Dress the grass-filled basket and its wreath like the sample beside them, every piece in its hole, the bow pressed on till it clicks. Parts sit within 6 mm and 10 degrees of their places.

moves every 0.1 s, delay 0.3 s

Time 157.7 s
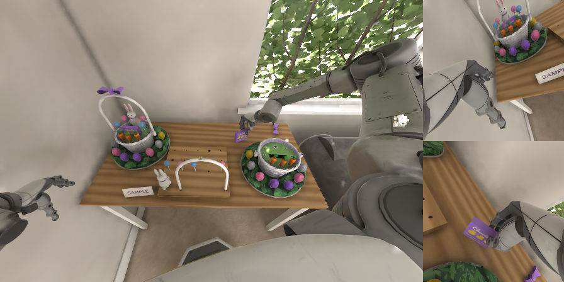C549 R548645402500600500454500589016t516534635i525567635m506566636r489546562e603533339 L363630297500600500530500405104t509510633i525388635m506387635r489387631e366598186 E483549

R500490498500501500500t498507498
R501479498499502500500t498507498
R503467496498504500500t498507498
R506458492496506500500t498507498
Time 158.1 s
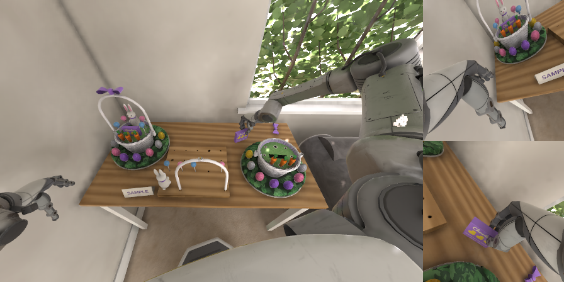C549 R548645402500600500454500589016t516534634i525567635m506566636r489546562e603532338 L363630297500600500530500405104t509510633i525388635m506387635r489387631e366598186 E483549

R513452485494510500500t498507498
R520451477492512501500t498507498
R529458468491514501500t497507498
R536468461490515502500t497507498e531481462
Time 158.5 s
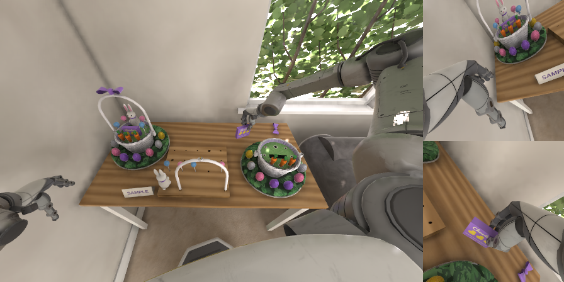C549 R549634401500600497459503591016t516534634i525567635m506566636r489546562e607525334 L363630296500600500530500405104t509510633i525388635m506387635r489387631e366598185 E483549

R542481457490516502500t497507498
R543491455490516503500t497507498e535500456
R545500454490515503500t497507498e534506455
R544507455491514503500t497507498
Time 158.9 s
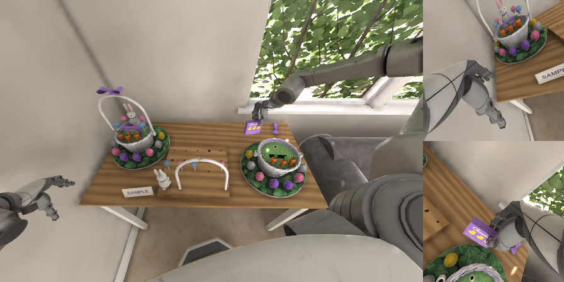C549 R560617389497599487477512597016t516534634i525567635m506566636r489546562e619515321 L363629297500600500530500405104t509510633i525388635m506387635r489387631e366598186 E483549

R539513459493511502500t497507498
R532515465495508501500t497507498
R523516475496505501500t497507498
R515515483t497507498
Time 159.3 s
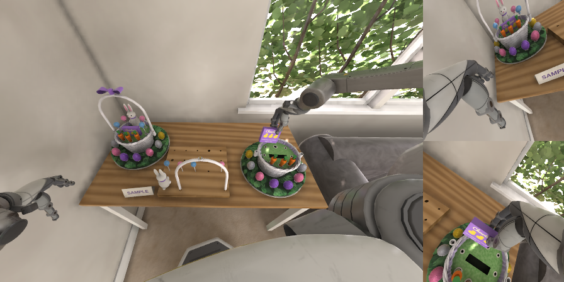C549 R577616371488596476497524597016t516534634i525567635m506566636r489546562e633516302 L363629297500600500530500405104t509510633i525388635m506387635r489387631e365598186 E483549

R508510491499501500500t497507498
Rt497507498
Rt497507498
Rt497507498
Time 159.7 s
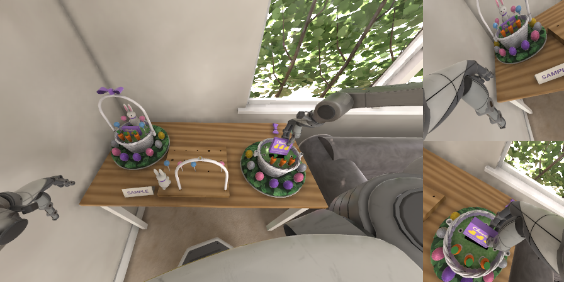C548 R587622360485595472505529596016t516534634i525567635m506566636r489546562e637518293 L363629297500600500530500405104t509510633i525388635m506387635r489387631e365598186 E483549

Rt497507498
Rt497507498
Rt497507498
Rt497507498
Rt497507498
Rt497507498
Rt497507498
Rt497507498
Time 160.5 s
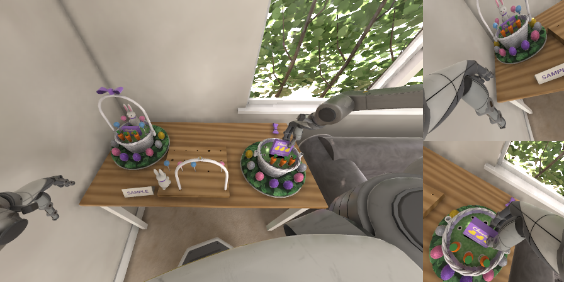C549 R588623360485595472505529596016t516534634i525567635m506566636r489546562e638518293 L363629297500600500530500405104t509510633i525388635m506387635r489387631e365598186 E483549

Rt497507498
R499499500t497507498
Rt497507498
Rt497507498
Rt497507498
Rt497507498
R500500499t497507498
R501502499499498501500t497507498
R502504499499497502500t497507498
R502504499t497507498
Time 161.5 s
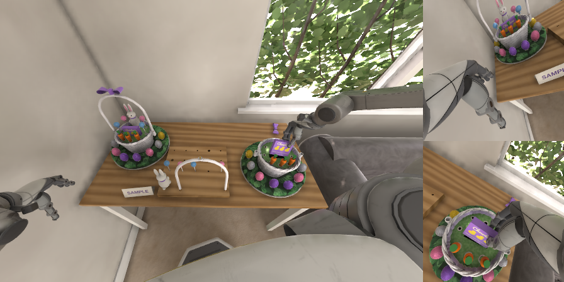C549 R588623360485595472505529596016t516534634i525567635m506566636r489546562e638518293 L363629297500600500530500405104t509510633i525388635m506387635r489387631e365598186 E483549

R501504499t497507498
R500503499t497507498
R501502501t497507498
R502500502t497507498
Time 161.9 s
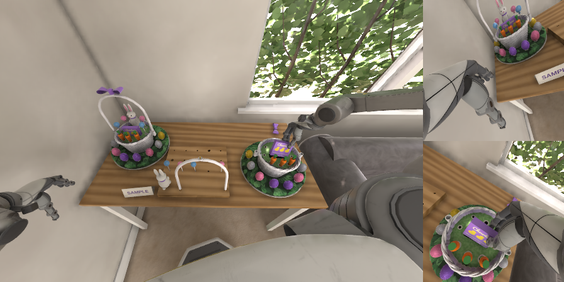C549 R588625360484594470502530595016t516534634i525567635m506566636r489546562e637518294 L363629297500600500530500405104t509510633i525388635m506387635r489387631e365598186 E483549

R503500502501500499500t497507498
R503500501503500499500t497507498
R501500498505500497500t497507498
R499500493509499496500t497507498
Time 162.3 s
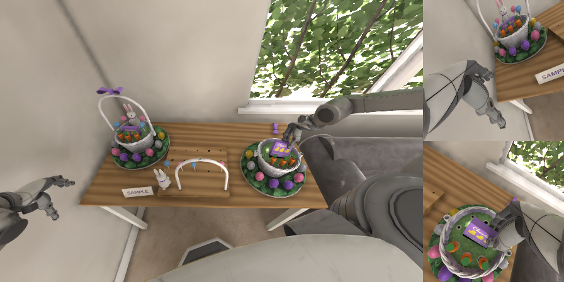C549 R589626361484594471502530595016t516534634i525567635m506566636r489546562e637519295 L363629297500600500530500405104t509510633i525388635m506387635r489387631e365598186 E483549

R497500490511499494500t497507498
R496502489512499494500t497506498
R495503490511499493500t497506498
R495504491509499493500t497507498
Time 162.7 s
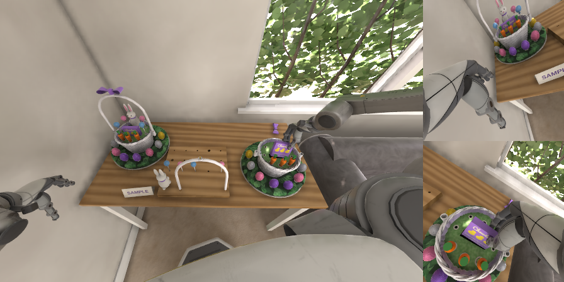C549 R590627360488597479502521598016t516534634i525567635m506566636r489546562e638518293 L363629297500600500530500405104t509510633i525388635m506387635r489387631e365598186 E483549

R495504493507500494500t497507498
R497505494506500497500t497507498
R498505495505500499500t497507498
R499505496t497507498
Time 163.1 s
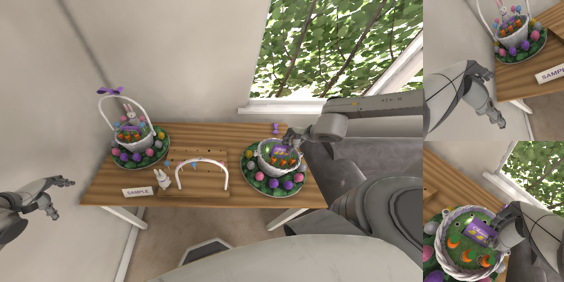C548 R588629357498600494503506600016t516534634i525567635m506566636r489546562e638518293 L363629297500600500530500405104t509510633i525388635m506387635r489387631e365598186 E483549

R499503498t497507498
R499501499t497507498
Rt497507498
Rt497507498
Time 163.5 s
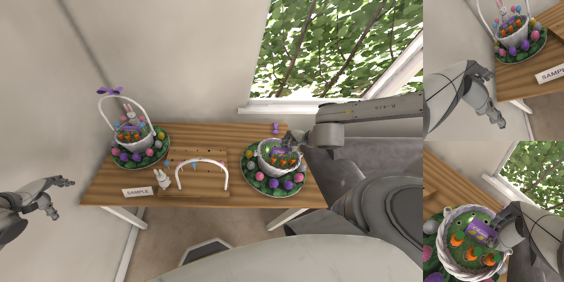C548 R587631356499600499503501600016t516534634i525567635m506566636r489546562e637519295 L363629297500600500530500405104t509510633i525388635m506387635r489387631e365598186 E483549

Rt497507498
Rt497507498
Rt497507498
R500500499t498504499i500498499m500498499
Rt500501500i500499500m500499500
R500500499t500499500i500501500m500501500
hold
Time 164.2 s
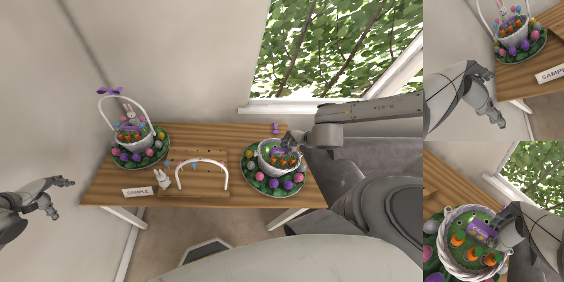C548 R587631356499600499503501600016t516534634i525567635m506566636r489546562e637519295 L363629297500600500530500405104t509510633i525388635m506387635r489387631e365598186 E483549

Rt500499500i500502500m500501500
Rt500499500m500502500
R501497499t499496500i500505500m500505500
R500491499t499492500i500508500m500509500r500499504
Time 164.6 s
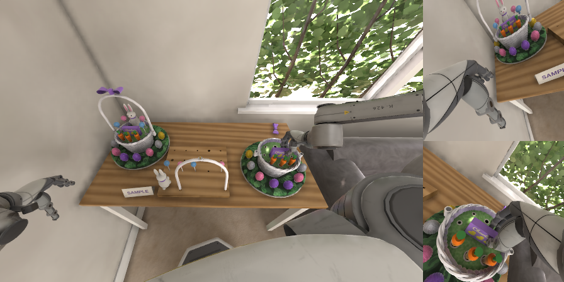C548 R587631356499600499503501600019t516532634i525568635m507567636r489546562e637519295 L363629297500600500530500405104t509510633i525388635m506387635r489387631e365598186 E483549

R500485499t498490500i500511501m500511500r500499506
R500480499t498489500i500511501m500511500r500499506
R492481502500501500500t499493500i500507500r500499505
R473485507500502500500
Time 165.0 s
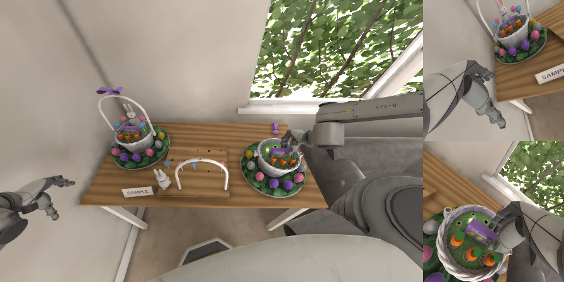C549 R587629356499600499503501600032t515527634i525575635m507574636r489545564e638519294 L363629297500600500530500405104t509510633i525388635m506387635r489387631e365598186 E483549

R455491512500504500500
R442496514500506500500r500500501
R437500513500508499500e454500573
R435502509500510499500
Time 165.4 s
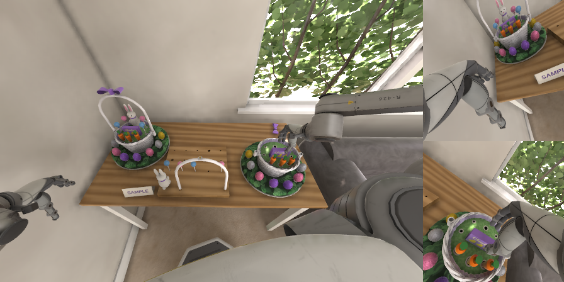C548 R580623358499600499505501600049t513518634i526583635m507583636r489544570e637518293 L363629297500600500530500405104t509510633i525388635m506387635r489387631e365598187 E483549

R435502507501511500500
R436503504501511500500
R436504502500511500500e433513553
R435505501500512500500e428515547
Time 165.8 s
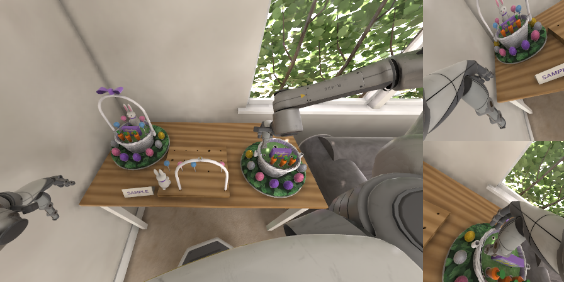C549 R555623362499600499517502598049t513518634i526584635m507583636r489544571e621518320 L363630297500600500530500405104t509510633i525388635m506387635r489387631e366598186 E483549

R434506499500512500500e424517540
R435507497501512500500
R436507494501513500500
R437508491500512500500
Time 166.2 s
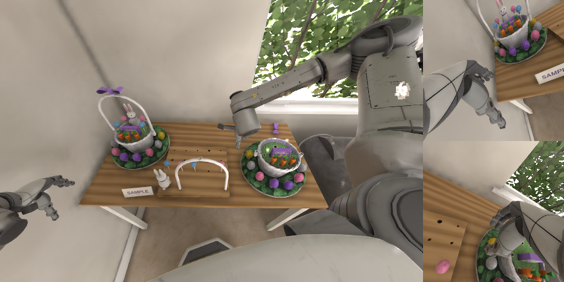C549 R525625364499600499536501593049t513518634i526584635m507583636r489544571e586525346 L363630297500600500530500405104t509510633i525388635m506387635r489387631e366598186 E483549

R437509489500512500500
R438510487500511500500
R439511485501510500500
R441513483501509501500
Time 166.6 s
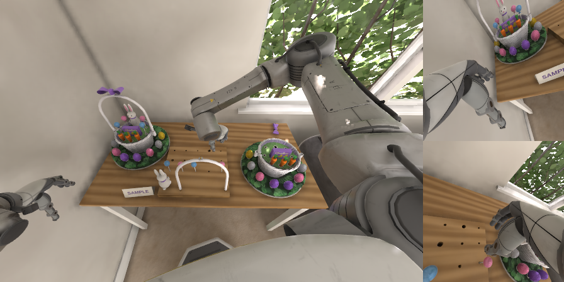C549 R501629361500600499550501586049t513518634i526584635m507583636r489544571e564532353 L363630297500600500530500405104t509510633i525388635m506387635r489387631e366599186 E483549

R444515480500508501500
R451515480500507501500
R461516482500505501500
R473517486501503501500
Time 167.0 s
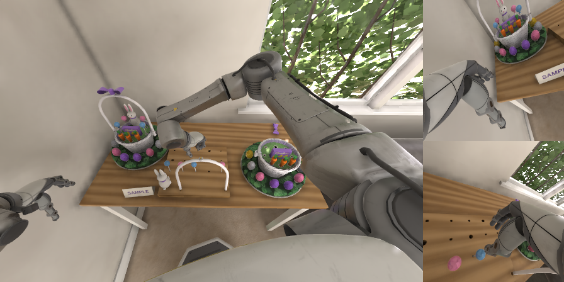C549 R473635354500600500564500577049t513518634i526584635m507583636r489544571e530545351 L364630297500600500530500405104t509510633i525388635m506387635r489387631e367599186 E483549

R484515490
R494508495
hold
hold
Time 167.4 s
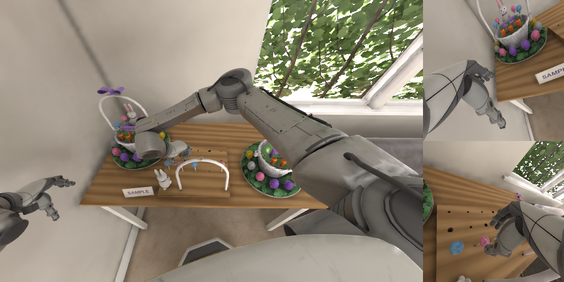C549 R461641348500600500568500574049t513518634i526584635m507583636r489544571e518551347 L364630297500600500530500405104t509510633i525388635m506387635r489387631e367599186 E483549

hold
hold
hold
hold
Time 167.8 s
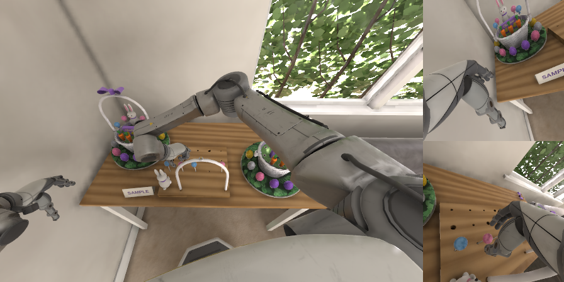C549 R460642348500600500568500574049t513518634i526584635m507583636r489544571e516553346 L364630297500600500530500405104t509510633i525388635m506387635r489387631e366599186 E483549

R503499500
hold
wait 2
R502507500t501504500i500497500m500496500
R503515501t501507500i500493500m500492500
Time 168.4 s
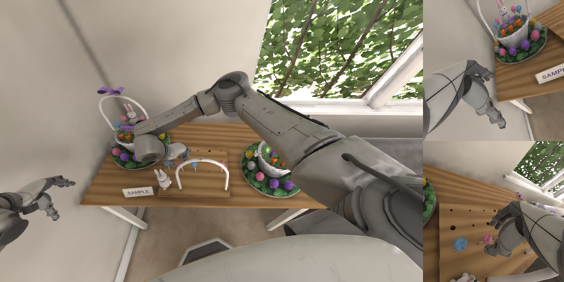C549 R460642348500600500568500574049t513518634i526584635m507583636r489544571e516553346 L364630297500600500530500405104t509510633i525388635m506387635r489387631e366599186 E483549

R503517500t502510500i500490500m500490500
R502513499t502511500i500489500m500489499
R501507499500500500500t502510500i500490500m500494499
R501502499t501504500i500495500m500494500
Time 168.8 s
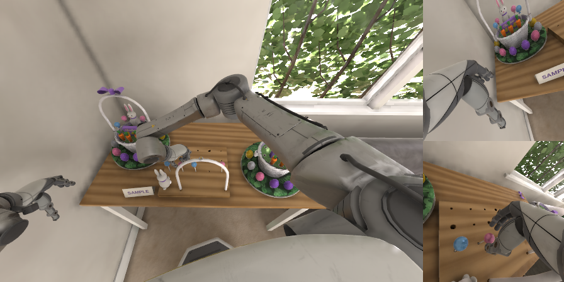C549 R461646348500600500568500574039t514523634i526579635m507578636r489544571e516555346 L364630297500600500530500405104t509510633i525388635m506387635r489387631e367599186 E483549

R501500499t500500499i500500499m500499500
Rt500502499i500500499m500498499r500500498
Rt500505499i500498500m500497499r500500497
Rr500500497
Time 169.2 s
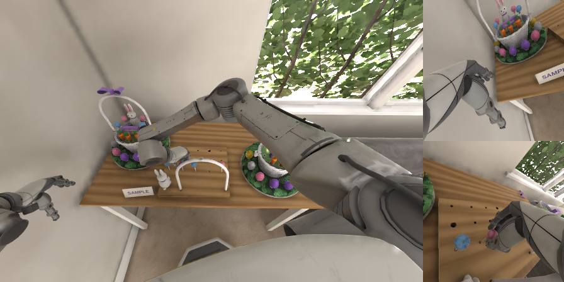C549 R461649348500600500568500574024t515530635i526569636m507570636r489544571e516558345 L364630297500600500530500405104t509510633i525388635m506387635r489387631e367599186 E483549

Rr500501498
Rt500504499r500501498
R501498500t500504499
R501494500
R501488499
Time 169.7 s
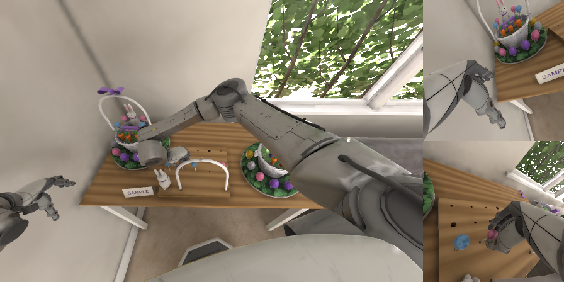C549 R461649348500600500568500574023t515530634i526569636m507570636r489544568e516558345 L364630297500600500530500405104t509510633i525388635m506387635r489387631e366599186 E483549

R501481499
R504477500
R515473507
R529470516
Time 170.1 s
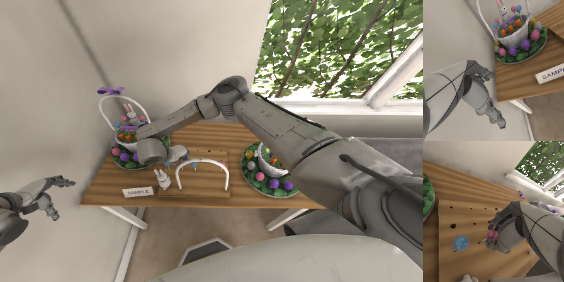C549 R461645348500600500568500574023t515530634i526569636m507570636r489545566e516555346 L364630297500600500530500405104t509510633i525388635m506387635r489387631e367599186 E483549

R544470521
R554473523
R559476523
R560478521
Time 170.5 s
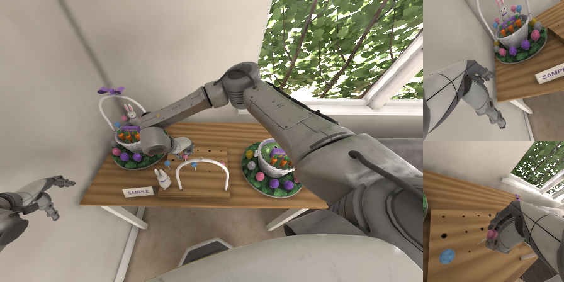C549 R468635352500600500568500574023t515530634i526569636m507570636r489545566e523548349 L364630297500600500530500405104t509510633i525388635m506387635r489387631e367599186 E483549

R561479518
R562480517
R563482515
R564483513
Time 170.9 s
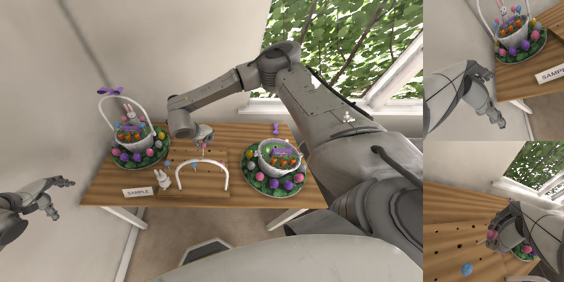C549 R491626362499600500567500574023t515530634i526569636m507570636r489545566e546537353 L364630297500600500530500405104t509510633i525388635m506387635r489387631e366599186 E483549

R565484510
R565485508
R565486506
R566487505
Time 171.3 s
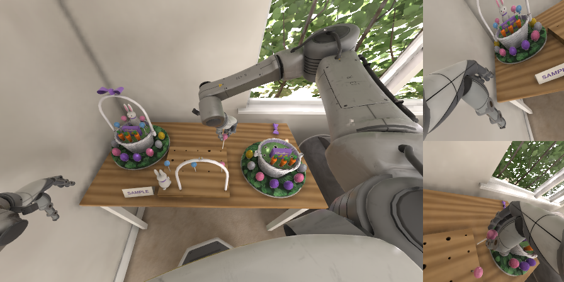C549 R517618368499600500567500574023t515530634i526569636m507570636r489545566e572528351 L363630297500600500530500405104t509510633i525388635m506387635r489387631e366599186 E483549

R567489503
R567490500500501499500
R567492497
R566494496
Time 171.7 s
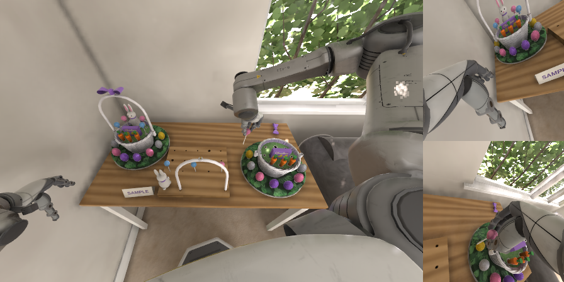C549 R544613371500600500567500574023t515530634i526569636m507570636r489545566e598521340 L363630297500600500530500405104t509510633i525388635m506387635r489387631e366599186 E483549

R566497494
R563500492
R557504490
R547509490
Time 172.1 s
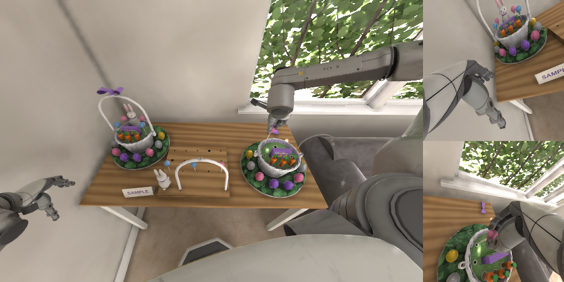C549 R574610370500600500568500573023t515530634i526569636m507570636r489545566e624518316 L363630297500600500530500405104t509510633i525388635m506387635r489387631e366599186 E483549

R532514492
R518516495
R507510498
R502503499
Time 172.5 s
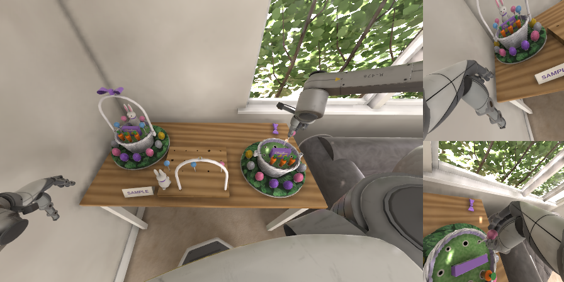C548 R593613367500600500568500573023t515530634i526569636m507570636r489545566e633518303 L363630297500600500530500405104t509510633i525388635m506387635r489387631e365599186 E483549

hold
R500499498
hold
hold
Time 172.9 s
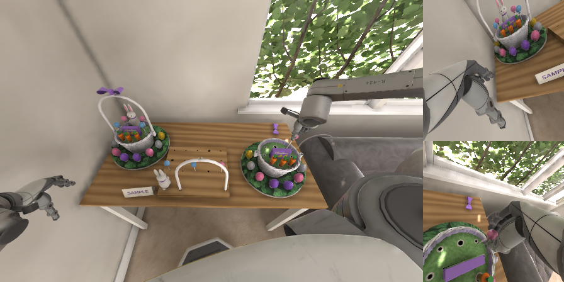C549 R596617366500600500568500573023t515530634i526569636m507570636r489545566e634519300 L363630297500600500530500405104t509510633i525388635m506387635r489387631e366599186 E483549

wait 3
R499499498
hold
R499499499
hold
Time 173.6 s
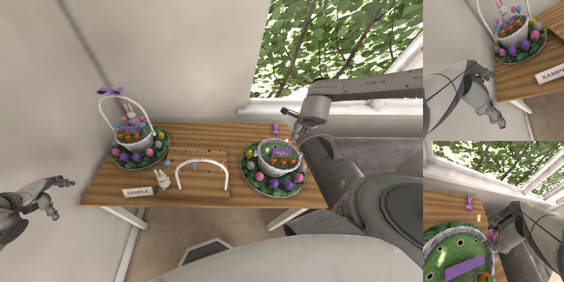C549 R596617366500600500568500573023t515530634i526569636m507570636r489545566e634519301 L363630297500600500530500405104t509510633i525388635m506387635r489387631e366599186 E483549

hold
R500502505500500498500
R500505510500500496500
R500506509
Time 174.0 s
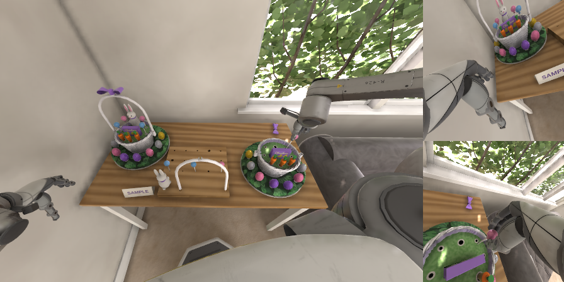C549 R595617366500600500568500573023t515530634i526569636m507570636r489545566e634519301 L363630297500600500530500405104t509510633i525388635m506387635r489387631e366599186 E483549

R500505503
R500505499
R501506497e496500506
R501504498
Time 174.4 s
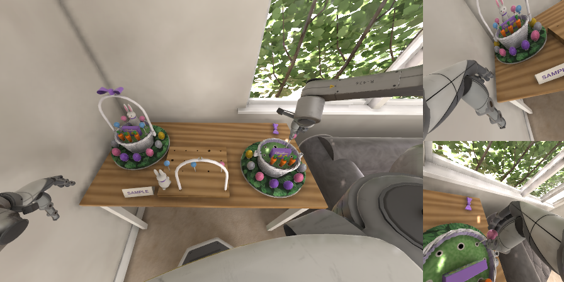C549 R596619369504600500568498573023t515530634i526569636m507570636r489545566e632520305 L363630297500600500530500405104t509510633i525388635m506387635r489387631e366599186 E483549

hold
hold
hold
R500499499
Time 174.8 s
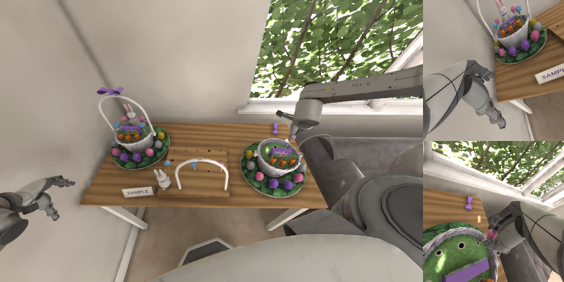C548 R596621369504600500568497573023t515530634i526569636m507570636r489545566e631520307 L363630297500600500530500405104t509510633i525388635m506387635r489387631e366599186 E483549

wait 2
R500504499
R500508499
R503510500499500503500
R505508501498500505500
R505505501498500504500
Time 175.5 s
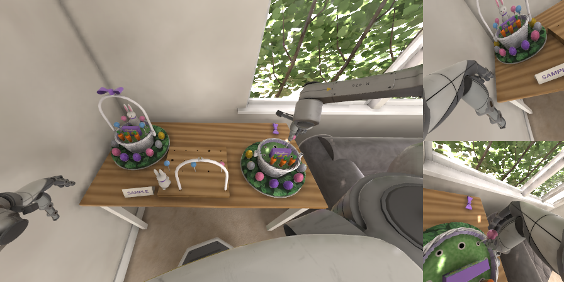C548 R596622369504600500568497573023t515530634i526569636m507570636r489545566e631520307 L363630297500600500530500405104t509510633i525388635m506387635r489387631e366599186 E483549

hold
R501499499
hold
hold
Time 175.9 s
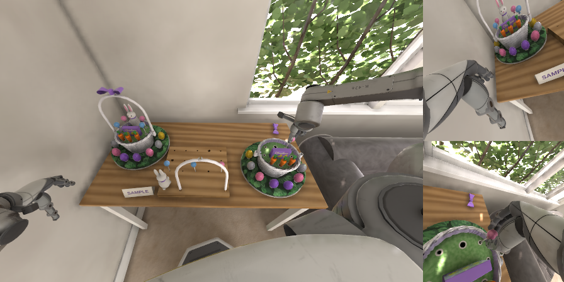C549 R597626370499600497568503573023t515530634i526569636m507570636r489545566e632521307 L363630297500600500530500405104t509510633i525388635m506387635r489387631e365599186 E483549

hold
R500500499t500502500m500498500
Rt500499500i500499500m500499500
Ri500501500m500501500
hold
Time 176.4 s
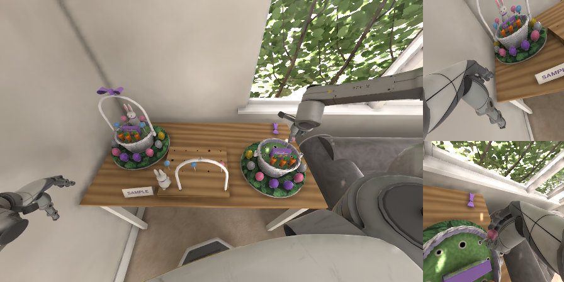C549 R597626370499600497568503573023t515530634i526569636m507570636r489545566e632521307 L363630297500600500530500405104t509510633i525388635m506387635r489387631e366599186 E483549

R500495499t500499500i500502500m500502500
R500490499i500502500m500502500
R500485499t499495500i500506500m500505500
R497484500500499500500t499492500i500510500m500508500r500499502
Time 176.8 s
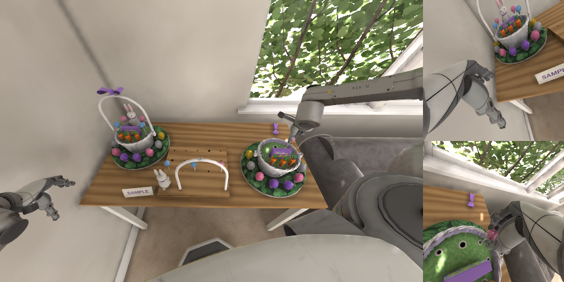C549 R597626370499600497568503573025t515529634i526569636m507571636r489545566e632521307 L363630297500600500530500405104t509510633i525388635m506387635r489387631e366599186 E483549

R481486505500494500500t498490500i500511500m500510500r500499504
R461491510500487500500i500508500
R445499510500478500500t499497500
R439505507501471500500r500500501e482502527
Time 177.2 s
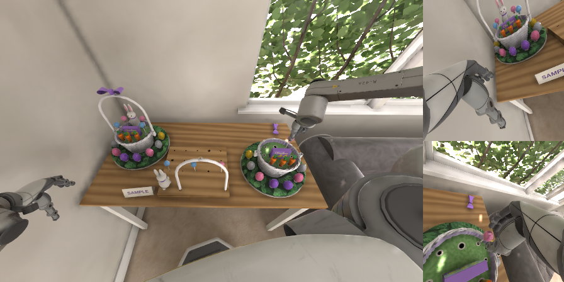C548 R594620371499600498566502575042t514521634i526579636m507579636r490544568e632519305 L363630297500600500530500405104t509510633i525388635m506387635r489387631e365599186 E483549

R441508501501467501500r500500501e482502524
R444508495501466501500m500501499
R449509491501467501500
R452510489501467501500
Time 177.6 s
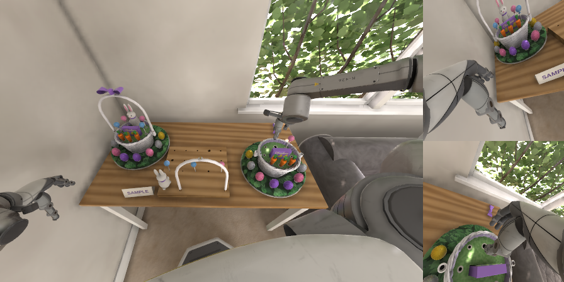C549 R574620374500600498539502592049t513518634i526583636m507583636r489544571e627520313 L363630297500600500530500405104t509510633i525388635m506387635r489387631e366598186 E483549

R453511486500466501500
R454511484500466501500
R455512481500466501500e483504518
R455513478500466501500e478505521
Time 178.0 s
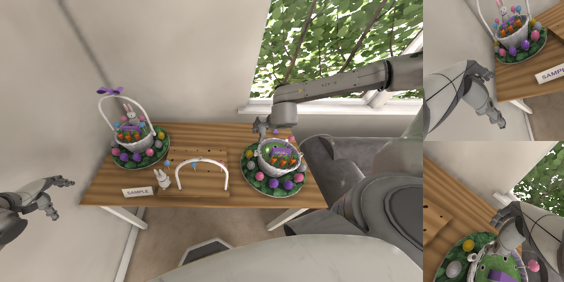C549 R553624371501600499493501600049t513518634i526583636m507584635r489544571e621521321 L363629297500600500530500405104t509510633i525388635m506387635r489387631e365598186 E483549

R453515474500466502500e475506523
R452517471500467502500e472509525
R455519469500471501500e469513526
R460520469500476501500e470516524
